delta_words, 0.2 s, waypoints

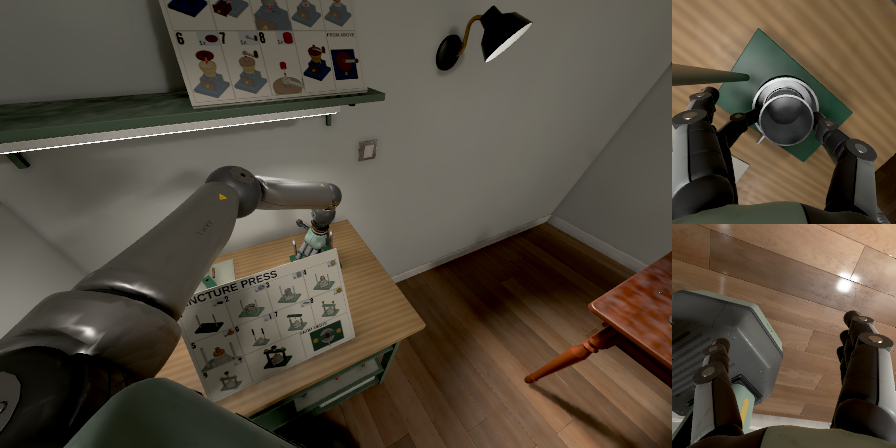R 333 1124 -194, 15 99 4, 69 -7 -72, 126, tips 0 -75 145, 23 74 147, 0 74 147, -23 74 147. L -86 662 598, -20 97 15, 58 -1 82, 54, tips 0 39 145, 23 -78 145, 0 -33 146, -23 -89 140. Base. Head 20 41. Camera 1584, 0 65 76, 100 0 0

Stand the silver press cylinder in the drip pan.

R right 0 tipaway 0t500500500i500500500m500500500r500500500 L right 0 open 4t500503500i500499499m500497500r500500500 B500500500
